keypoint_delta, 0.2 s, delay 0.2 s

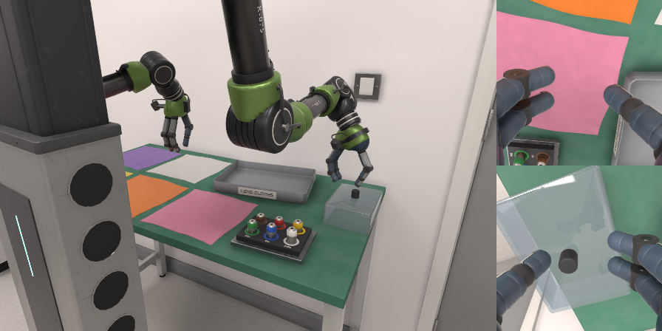R 275 344 824, 0 100 0, -72 0 70, 46, tips 0 -32 146, 12 31 147, -12 31 147. L -208 278 938, 0 100 0, 41 0 91, 39, tips 0 29 145, 12 -27 146, -12 -28 146. Base. Camera 469, 0 35 94, 100 0 0

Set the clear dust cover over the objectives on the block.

R527501511492499501508499503t500500500i500500500m500500500 L500500500502500504498500496t500501500i500500500m500500500
